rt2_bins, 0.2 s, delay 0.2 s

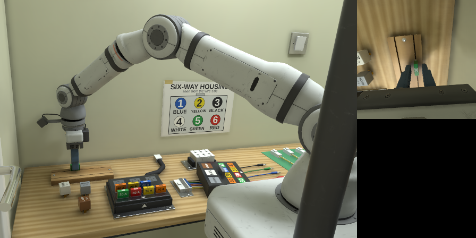R 584 454 38, -1 -1 -100, 100 0 -1, 24. Base. Camera -356 488 488, 89 -36 -30, -35 -93 7

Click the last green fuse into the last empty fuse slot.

0 127 128 128 128 128 128 255 128 128 128
